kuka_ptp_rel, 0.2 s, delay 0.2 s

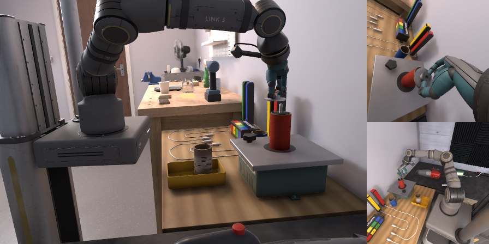R joints 64 58 74 78 -26 59 -54, 554 -89 249, 0 0 -100, 62 78 0, 11, tips 15 22 91, 14 54 92, 5 36 54. Torso joints 560. Base. Camera 334 -767 365, -4 97 -24, 100 2 -5

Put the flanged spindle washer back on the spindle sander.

PTP_REL {A1 -0.58, A2 0.49, A3 -0.52, A4 0.00, A5 -0.24, A6 -0.70, A7 0.01}
GRIP(0.0)
